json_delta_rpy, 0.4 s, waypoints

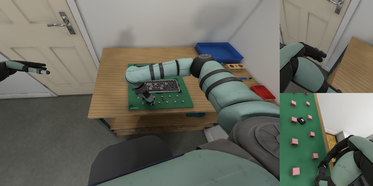R 359 -145 846, 0 0 -100, -81 -59 0, 5, tips 15 26 91, 16 49 92, 5 38 54. L 465 241 1102, 27 -78 -57, -79 -52 33, 81, tips 13 10 103, 18 -89 104, 3 -89 105. Camera 127 -18 1360, 51 -16 -84, -26 -97 3

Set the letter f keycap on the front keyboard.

{"right": {"position": {"x": 22.0, "y": -12.1, "z": 6.4}, "rotation": {"roll": 4.4, "pitch": -5.2, "yaw": -25.5}, "grip": 0.00, "thumb": {"thumb_x": 0.1, "thumb_y": 3.6, "thumb_z": -1.6}, "index": {"index_x": 0.5, "index_y": -3.6, "index_z": -1.6}, "middle": {"middle_x": 0.0, "middle_y": 0.1, "middle_z": -0.2}}, "left": {"position": {"x": 0.0, "y": 0.2, "z": -0.1}}}
